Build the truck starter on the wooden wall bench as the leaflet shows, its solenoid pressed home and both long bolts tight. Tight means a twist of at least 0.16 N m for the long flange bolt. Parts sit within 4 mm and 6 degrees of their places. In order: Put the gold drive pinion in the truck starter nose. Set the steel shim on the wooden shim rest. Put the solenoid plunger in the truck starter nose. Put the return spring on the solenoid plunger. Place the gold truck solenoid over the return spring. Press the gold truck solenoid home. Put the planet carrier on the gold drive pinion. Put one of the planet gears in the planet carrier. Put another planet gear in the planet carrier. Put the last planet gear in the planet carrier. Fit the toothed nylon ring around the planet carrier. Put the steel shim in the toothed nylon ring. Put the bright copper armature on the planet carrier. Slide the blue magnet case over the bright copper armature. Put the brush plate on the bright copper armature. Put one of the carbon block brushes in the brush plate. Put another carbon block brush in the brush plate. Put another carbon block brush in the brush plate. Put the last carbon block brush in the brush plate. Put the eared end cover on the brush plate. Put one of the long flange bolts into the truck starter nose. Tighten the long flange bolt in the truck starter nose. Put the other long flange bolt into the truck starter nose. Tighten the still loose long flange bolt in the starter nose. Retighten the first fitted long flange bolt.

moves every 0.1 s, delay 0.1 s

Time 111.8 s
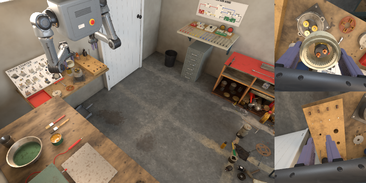C545 R386748659500600500431500428028e452693596 L334761607500600500453500412085e343702520

L514533511
L505528504501501500500
L501518501
L499510500
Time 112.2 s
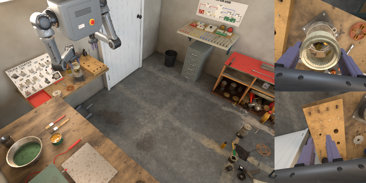C545 R387748659500600500431500428028e452693596 L340773612501600500450501414085e348702524

L500505500
L500502500
hold
hold
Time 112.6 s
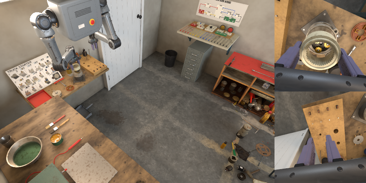C545 R387748659500600500431500428028e451693596 L340775612500600501449501414085e348702524

hold
L499502499
L500505498
L501506499
L500506500
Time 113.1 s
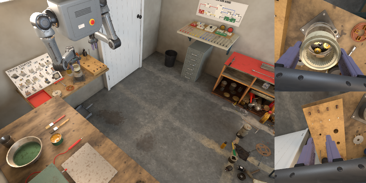C545 R387748659500600500431500428028e451693596 L340777611501600501450501414085e349702524

L499507500
L500508499
L501512500
L500516500
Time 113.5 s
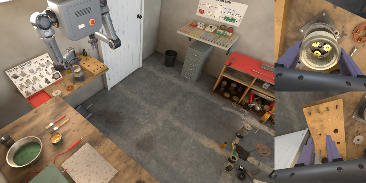C545 R387748659500600500431500428028e451693596 L340781611500600501449501414085e350702525

L500514500
L500510500
L500505500
hold
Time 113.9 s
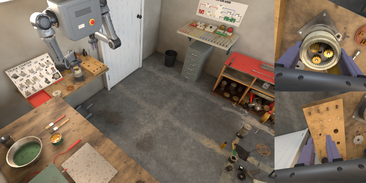C545 R387748659500600500431500428028e452693596 L340786611500600501450501414085e351701527

hold
L500500500500500500510
hold
hold
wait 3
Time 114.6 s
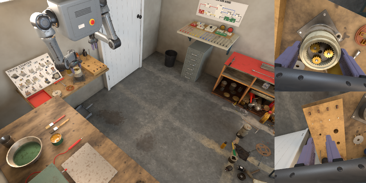C545 R387748659500600500431500428028e451693596 L340786611500600500450501414094e351701527

hold
hold
L500491500
L500480500500500500489
L499473500
